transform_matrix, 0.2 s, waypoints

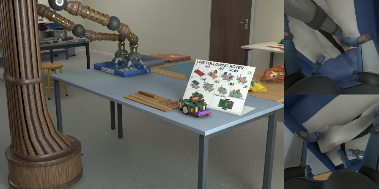R 833 -138 804, 0 0 -100, 96 28 0, 76, tips 0 -49 179, 146 0 157, 0 47 178, -146 0 157. L 842 53 805, 0 0 -100, -98 -21 0, 85, tips 0 53 178, 146 0 157, 0 -51 179, -146 0 158. Base. Camera -1114 -2597 1467, 61 74 -27, 77 -64 -1
right matrix: -0.283 0.959 -0.003 0.833 0.959 0.283 0.000 -0.138 0.001 -0.003 -1.000 0.804; gripper: 0.076; thumb: 0.000 -0.049 0.179; index: 0.146 0.000 0.157; middle: 0.000 0.047 0.178; ring: -0.146 0.000 0.157
left matrix: 0.210 -0.978 0.001 0.842 -0.978 -0.210 -0.001 0.053 0.002 -0.001 -1.000 0.805; gripper: 0.085; thumb: 0.000 0.053 0.178; index: 0.146 0.000 0.157; middle: 0.000 -0.051 0.179; ring: -0.146 0.000 0.158
base: 0.000 0.000 0.000

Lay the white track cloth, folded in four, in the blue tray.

right matrix: -0.280 0.960 -0.006 0.832 0.960 0.280 0.001 -0.138 0.002 -0.005 -1.000 0.803; gripper: 0.037; thumb: 0.000 -0.032 0.175; index: 0.135 0.000 0.166; middle: 0.000 0.026 0.172; ring: -0.135 0.000 0.166
left matrix: 0.211 -0.977 -0.002 0.841 -0.977 -0.211 -0.001 0.053 0.001 0.002 -1.000 0.804; gripper: 0.022; thumb: 0.000 0.026 0.170; index: 0.136 0.000 0.166; middle: 0.000 -0.015 0.165; ring: -0.135 0.000 0.166
